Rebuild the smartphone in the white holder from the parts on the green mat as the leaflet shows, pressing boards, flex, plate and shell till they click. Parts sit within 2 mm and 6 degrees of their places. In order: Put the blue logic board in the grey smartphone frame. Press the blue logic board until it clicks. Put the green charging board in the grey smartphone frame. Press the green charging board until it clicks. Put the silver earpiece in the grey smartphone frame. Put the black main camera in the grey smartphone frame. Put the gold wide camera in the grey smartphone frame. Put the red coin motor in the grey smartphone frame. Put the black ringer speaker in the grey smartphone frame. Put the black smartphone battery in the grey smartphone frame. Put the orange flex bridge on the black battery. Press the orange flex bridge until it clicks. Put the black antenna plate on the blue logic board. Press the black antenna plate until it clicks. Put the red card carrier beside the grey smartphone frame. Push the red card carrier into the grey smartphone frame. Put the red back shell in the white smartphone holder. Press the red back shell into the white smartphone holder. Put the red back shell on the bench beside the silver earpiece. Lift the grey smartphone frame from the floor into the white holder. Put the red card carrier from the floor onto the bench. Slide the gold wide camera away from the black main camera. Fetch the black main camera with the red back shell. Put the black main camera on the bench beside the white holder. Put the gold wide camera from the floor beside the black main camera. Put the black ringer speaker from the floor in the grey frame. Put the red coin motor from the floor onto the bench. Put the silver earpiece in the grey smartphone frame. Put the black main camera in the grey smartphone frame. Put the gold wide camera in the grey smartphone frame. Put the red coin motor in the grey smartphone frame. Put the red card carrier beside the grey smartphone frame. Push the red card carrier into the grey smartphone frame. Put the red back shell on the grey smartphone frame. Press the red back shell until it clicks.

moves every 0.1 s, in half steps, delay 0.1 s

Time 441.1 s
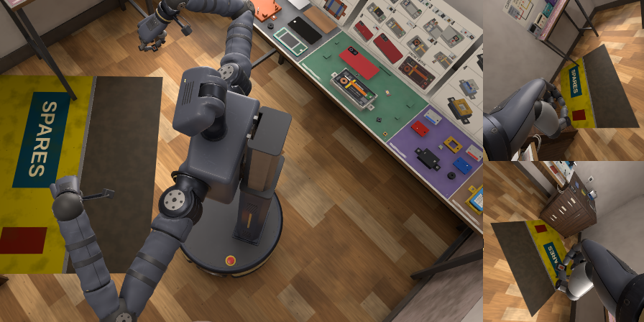C566 R438789484491598516414500449006t517532606i518561608m507544566r490542559l478541554e513787525 L389794347483598494536500407000t518465607i519445608m506456567r490459560l478460555e429780263

B460500493
B473500495
B488500498
B498500498
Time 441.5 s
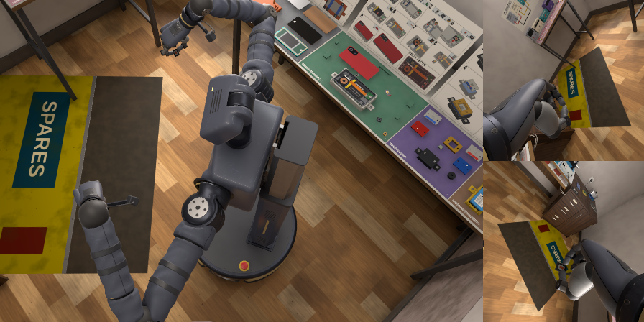C566 R454788479491598516413500450006t517532606i518561608m507544566r490542559l478541554e532787519 L403793344483598494534500406000t518465607i519445608m506456567r490459560l478460555e444780258

Rt500501500i501496498 B501500494
B501500488
B500500481
B500500475
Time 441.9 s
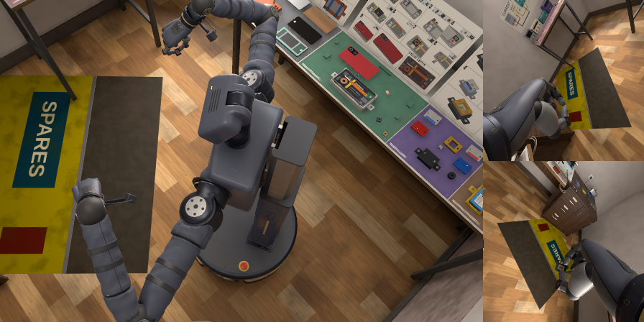C566 R455789481492598516412501453006t517532607i518560608m507544566r490542559l478541554e535787518 L401794347483598495532500405000t518465607i519445608m506456567r490459560l478460555e442780259

B500500470
L499500502500502500500 B500500466
R502500501 B500500461
B500500456
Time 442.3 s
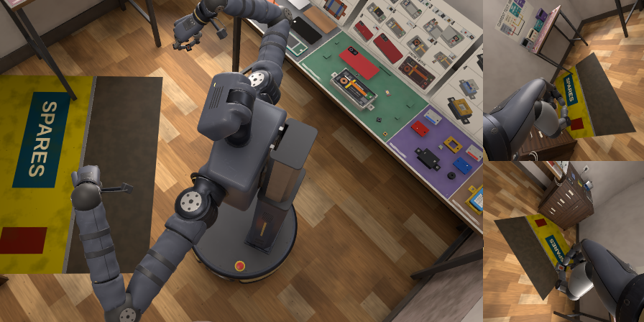C566 R465789486493598517408500461006t517531607i518560608m507544566r490542559l478541554e547787516 L399794358483598496522500402000t518465607i519445608m506456567r490459560l478460555e432780266

L502500501 B500500450
B500500446
R500500500500502500500 B500500442
B500500438
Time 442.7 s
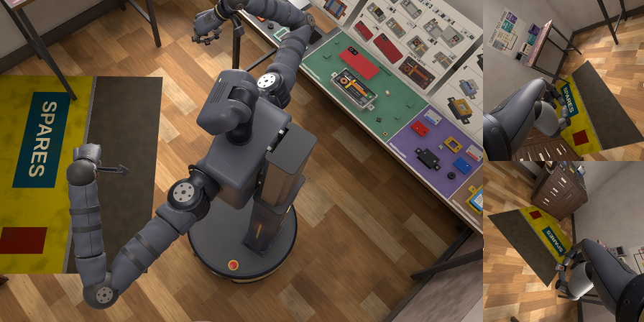C566 R483789493496598518403500476006t517531607i518560608m507544566r490542559l478541554e567786511 L397794376482598499507500400000t518465607i519445608m506456567r490459560l478460555e417780280

L500498500 B500500434
B500500430
R502500501 B500500427
L502500501 B500500424
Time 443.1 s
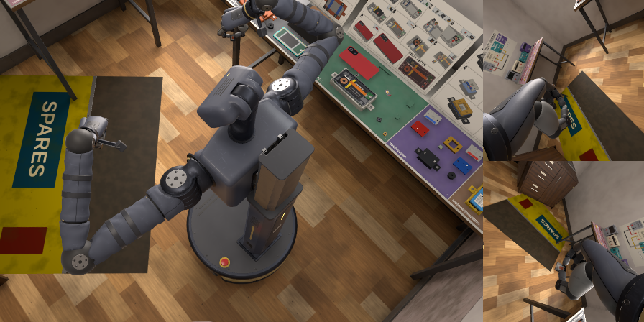C566 R506789498500598518400500496006t517531607i518560608m507544566r490542559l478541554e592786499 L399794401483598503487500401000t518465607i519445608m506456567r490459560l478460555e399780301

B500500422
B500500420
R501500498 B500500418
B500500415
